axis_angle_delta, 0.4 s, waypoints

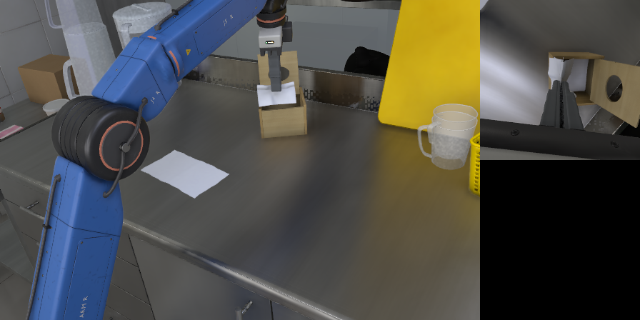R 1050 -47 993, 15 11 -98, 83 52 18, 2. Camera 221 -695 1432, 61 59 -52, 64 -76 -11

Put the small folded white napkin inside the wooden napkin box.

position: 3.5 2.1 -0.5; rotation: 0.04 -0.25 0.97 7.3; gripper: 0.5
